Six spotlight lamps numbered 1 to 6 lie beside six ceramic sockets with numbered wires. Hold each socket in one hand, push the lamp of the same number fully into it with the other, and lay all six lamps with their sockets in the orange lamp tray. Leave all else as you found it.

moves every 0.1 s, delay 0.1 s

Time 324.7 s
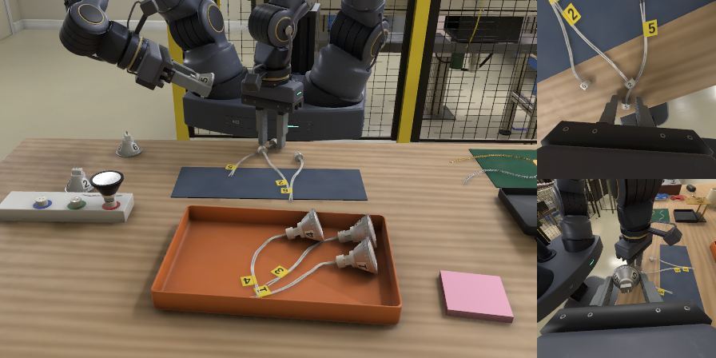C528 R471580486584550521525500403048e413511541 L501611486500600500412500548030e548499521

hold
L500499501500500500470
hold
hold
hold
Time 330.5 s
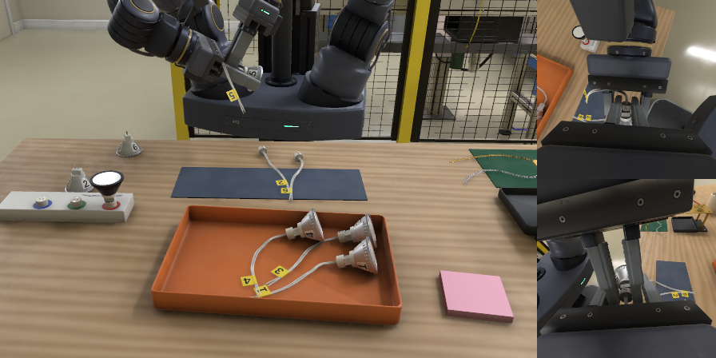C528 R493575482584550522524503403048e421510535 L481569478454587483476506597016e568494534

L506503502502497499500
L505503503496507497500
L505503502499502498500
L505503501505493500500
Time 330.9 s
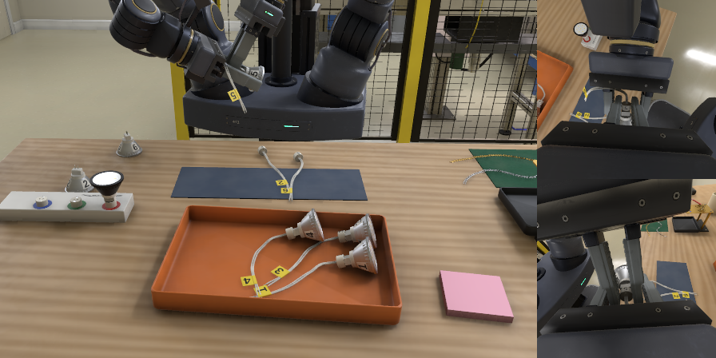C528 R494576482584550522524503403048e421510535 L482569479453587483473504596016e569494535

L505503501502498499500
L505503502497507497500
L506503502499502498500
L506503501504492499500
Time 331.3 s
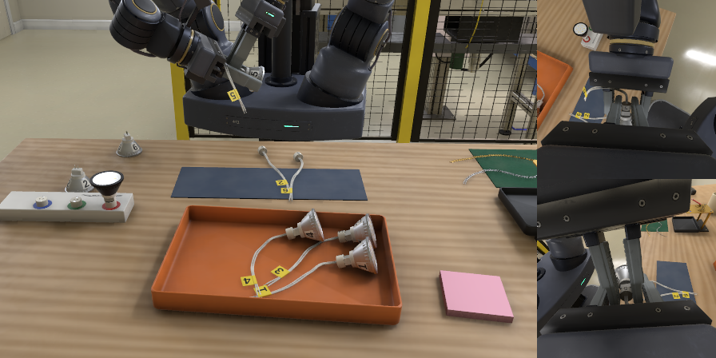C528 R494576482584550522524503403048e421510535 L482570479453587483475505597016e569494534

L505504502502498498500
L505504503497507496500
L505504502500502498500
L506503501505492500500
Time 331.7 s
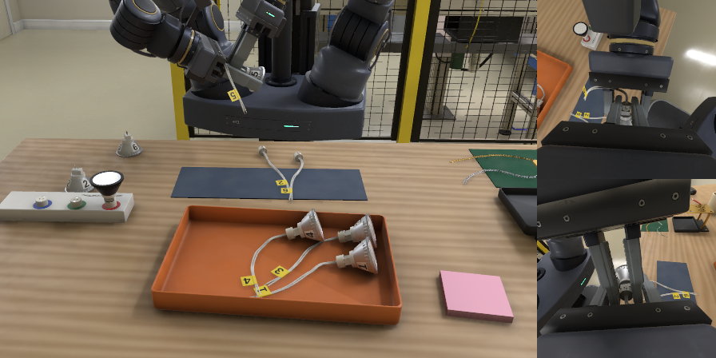C528 R494576482584550522524503403048e421510535 L483570479453587483475505597016e569494535

L504502501503495499500
L503502502498503497500
L501501501498504498500
L499500501
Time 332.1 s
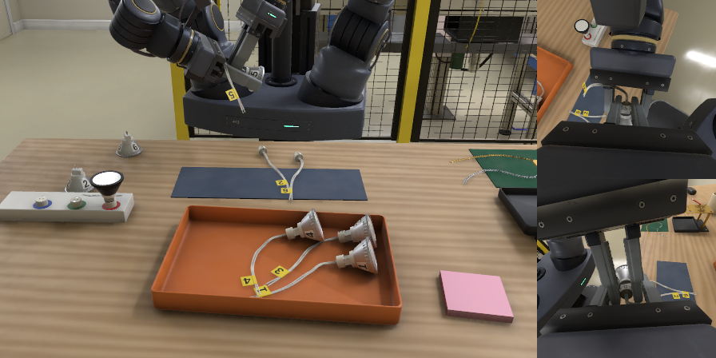C528 R494576482584550523524503403048e421510535 L483570479454587483471503596016e569494535

L498499500501500499500
L497498500
hold
hold
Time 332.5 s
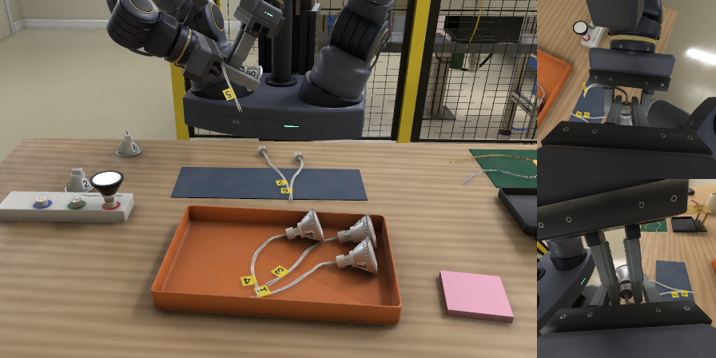C528 R493575481584550522523503403048e421510535 L482570479454587484473504596016e568494534

hold
R501500501500500500515
hold
hold
hold
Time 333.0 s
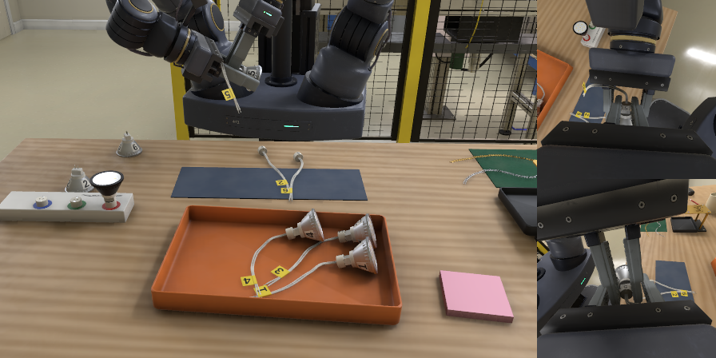C528 R493575481584549522523503403058e421510535 L482570479454587484473504596016e568494534

L500499501
hold
R493498501499500501500 L506497501
R479496500 L516492502499500499500
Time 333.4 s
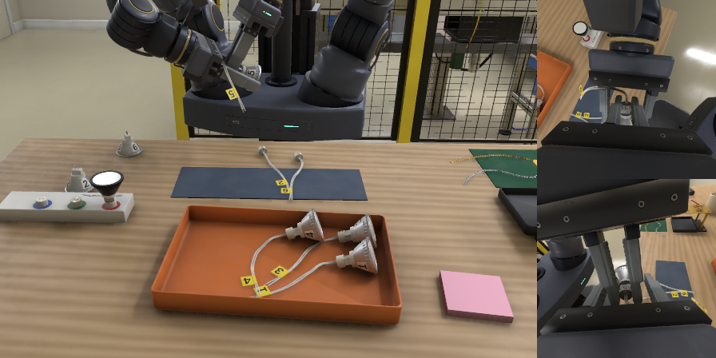C528 R493575481584550522523503403063e421510535 L482569479454587484473504596016e568495534

R469497500498500503500 L522491493498501497500
R465502500496499508500 L522494476496502494500
R466508500494497513500 L518499459494503491500
R467512500492497516500 L516502449493504489500
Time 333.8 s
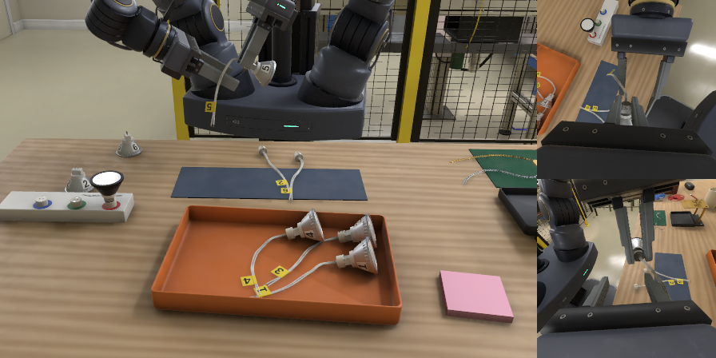C528 R482575481581555520524501403063e419509538 L489567474458589482475508596016e570494536

R466513500491496517500 L515502443492505488500
R466513500491496518500 L515502443492504488500
R466512500492496518503 L515502442491504488500
R466512500492495518500 L515503443492505488500
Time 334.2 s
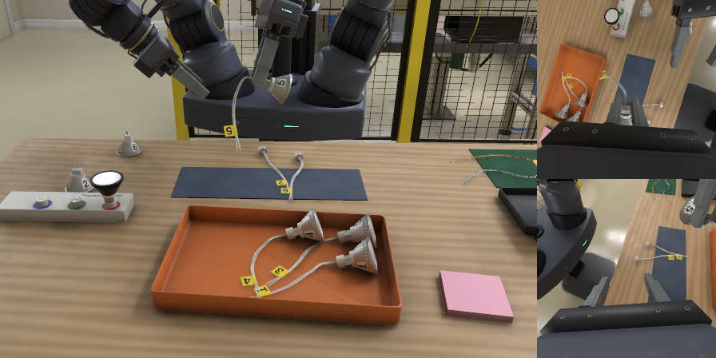C528 R467581481564575516529496404063e420505543 L496568451471592475483521596016e564499523

R465513500492495518500 L515504444492505488500
R466513500493495518500 L515506444492504487500
R467513500493495518500 L514507445493504487500
R469513500493495518500 L513509446493505488500
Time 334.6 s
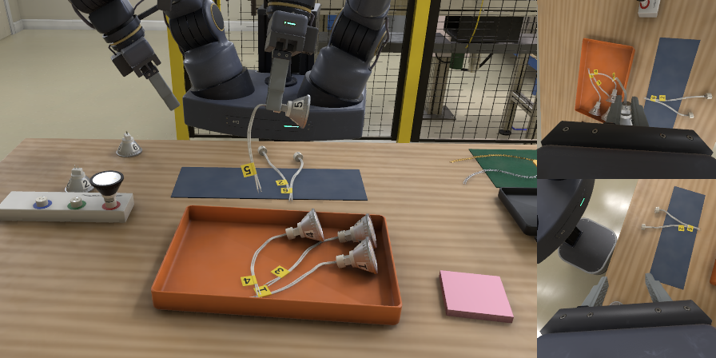C528 R452586481542590511537494407066e422503546 L502570427486593466495533594016e555507511

R470513500494495517500e502498504 L514511447493505488500
R471514500495495517500e502499502 L515511446493505487500
R471515500495496517500 L510508458495503490500
R472514500495496517500 L505503480497501495500
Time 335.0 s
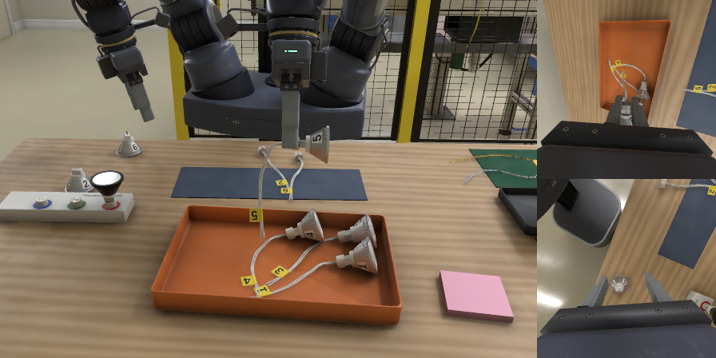C528 R439592480518598505545496411066e423501548 L508575404500591459509541591016e544521498

R479510501496496513500
R491504501
hold
hold
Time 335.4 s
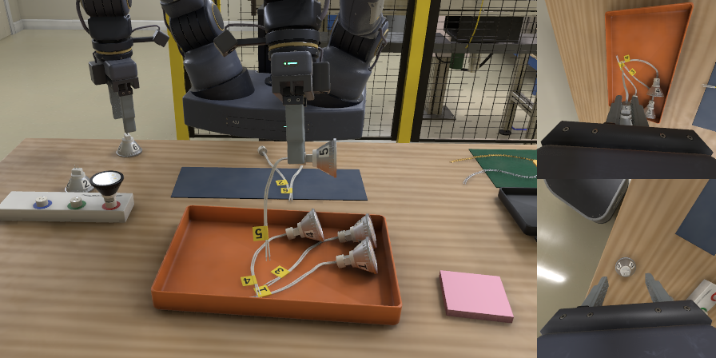C528 R431597480500600500550500413066e425500549 L509576399504590457511542590016e541526495

hold
hold
hold
hold
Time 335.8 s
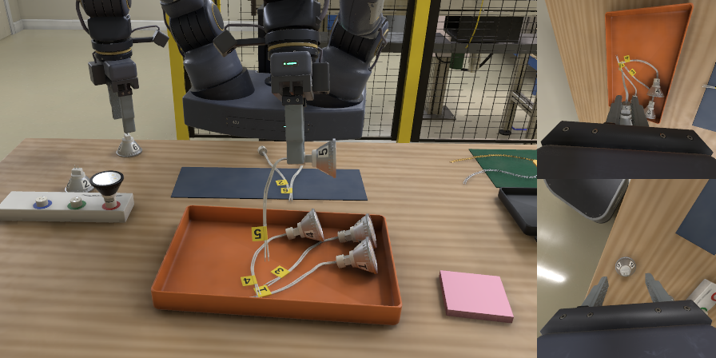C528 R431597480500600500550500413066e425500549 L509576399504590457511542590016e541526495

hold
hold
hold
hold
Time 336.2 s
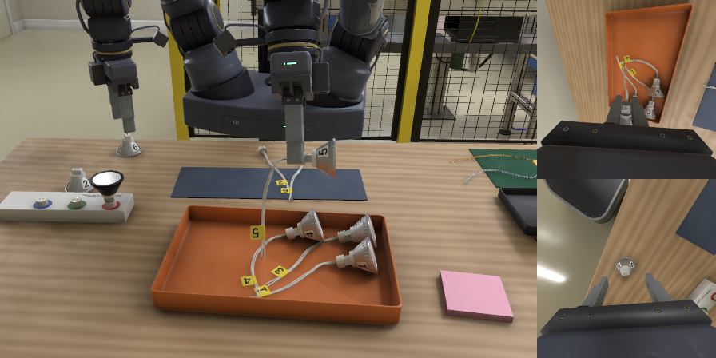C528 R431597480500600500549500413066e425500549 L509576399504590457511542590016e541526495

hold
hold
hold
hold
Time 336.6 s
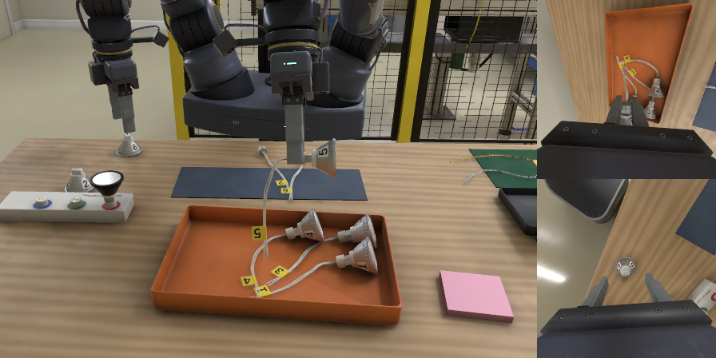C528 R431597480500600500549500413066e425500549 L509576399504590457511542590016e541526495

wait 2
R500502501 L500503500
R499517501 L499522496
R499531502 L498543492500501500500
R500530502 L497552490
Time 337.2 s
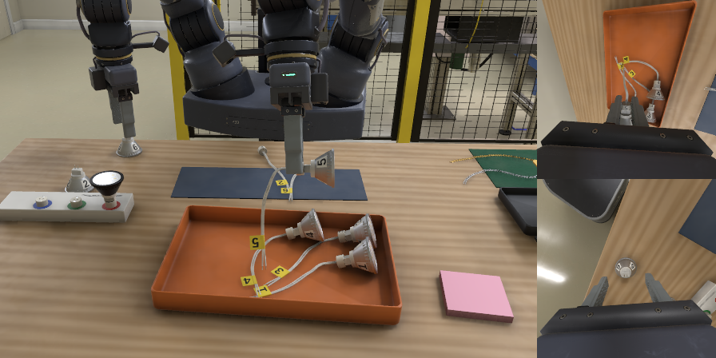C528 R430601480500600500549500413066e424501548 L508582397504590457511542590016e541527494

R501519502 L498546491
R501511502 L498534493
R500508501 L499527495
R500507500 L499523495
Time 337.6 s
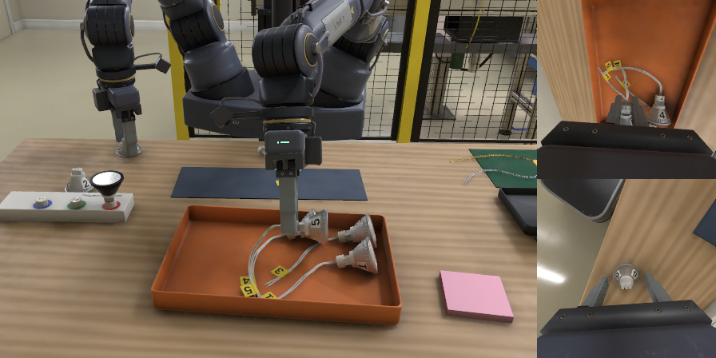C528 R430610480500600500550500413066e424504543 L507600393503590457512542590016e539536489

R500506500 L499520496
R500504501 L500511498
L500503500
hold
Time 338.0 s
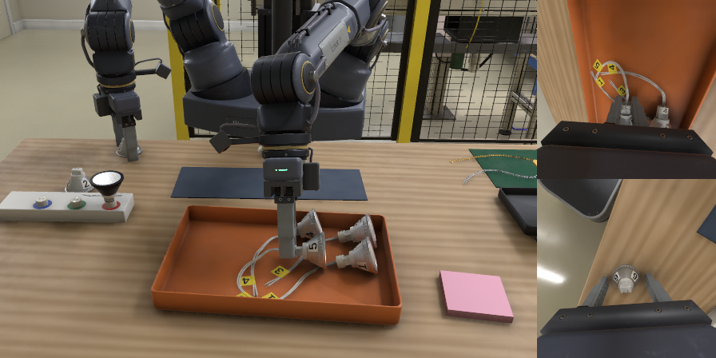C528 R430612480500600500550500413066e424504542 L507607392503590457512542590016e538542487

R500501501500501500460 L500500501500500500511
R500501501500501500460
R500501502500500500460
hold
